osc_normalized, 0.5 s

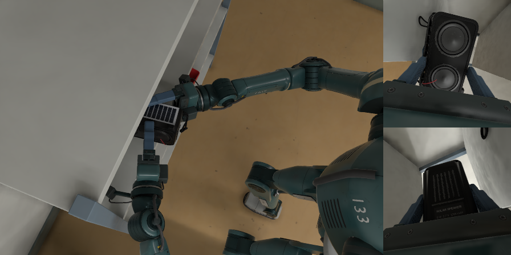R 571 -34 996, 74 67 11, -3 19 -98, 88. L 545 27 1017, 38 -91 -17, 1 -18 98, 84. Camera 427 239 1805, 4 -33 -94, -93 -37 9

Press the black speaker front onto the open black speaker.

[0.000, 0.000, 0.000, 0.000, 0.000, 0.000, -0.42, -0.005, 0.029, -0.020, 0.096, 0.009, 0.004, -0.35]
